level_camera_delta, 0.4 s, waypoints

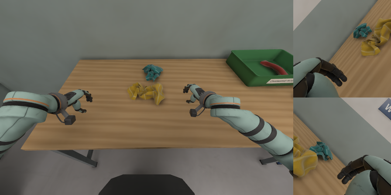R 194 408 343, -13 92 37, -12 -39 91, 36, tips 13 15 105, 18 63 105, 4 63 105. L -248 376 267, 3 99 17, -17 17 -97, 36, tips 13 -15 104, 18 -63 105, 4 -64 105. Base. Head 0 42. Camera 543, 0 77 63, 100 0 0

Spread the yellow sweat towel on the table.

R465506497500492492499t500500500i501500500m500500500 L500500500500500500501t500500500i500500500m500500500 B500500500 E500500
